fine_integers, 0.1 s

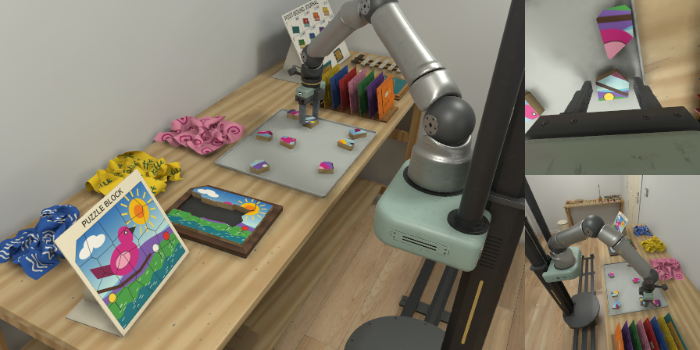R 551 -342 831, 0 0 -100, -19 -98 0, 65. Base. Camera -132 1209 1651, 41 -74 -53, -87 -49 1
55148,-34154,83109,31268,-2959,-31,6527,0,0,0

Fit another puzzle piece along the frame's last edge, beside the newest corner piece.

55121,-34182,82780,31266,-2962,-26,6527,0,-2,0
